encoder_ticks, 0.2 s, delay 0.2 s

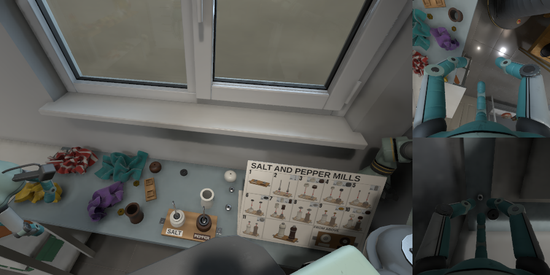R joints 67 82 -120 55 -74 67 91, 219 -706 79, -16 11 -98, 85 53 -7, 25, tips 0 -21 147, 18 10 147, -18 10 147. L joints 131 49 -126 129 -96 86 -113, 374 237 380, 1 0 -100, -92 -40 0, 60, tips 0 38 147, 33 -19 147, -33 -19 146. Torso joints 492. Base. Head -21 44. Camera 101 -32 751, 67 -26 -70, -36 -93 0
2808,2979,677,2674,1202,2813,3078,25,0,-21,147,18,10,147,-18,10,147,3543,2611,611,3519,951,3022,768,60,0,38,147,33,-19,147,-33,-19,146,492,0,0,2048,1809,2550

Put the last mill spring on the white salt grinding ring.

2704,2922,684,2593,1325,2774,3019,25,0,-21,147,18,10,147,-19,10,147,3543,2611,611,3520,951,3022,768,60,0,38,147,33,-19,147,-33,-19,147,492,0,0,2048,1809,2550
